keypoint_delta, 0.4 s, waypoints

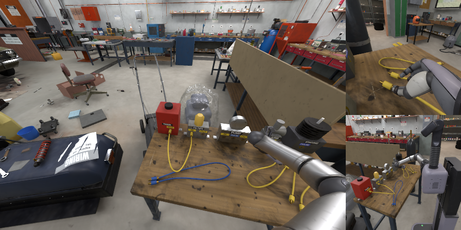R 553 554 321, 63 72 31, 43 2 -90, 14, tips 12 21 104, 12 59 105, 6 37 62, -8 34 55. Base. Camera 614, 0 64 77, 100 0 0

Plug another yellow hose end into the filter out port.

R524549511505498497501498505t499499500i500500500m500499499r500500500
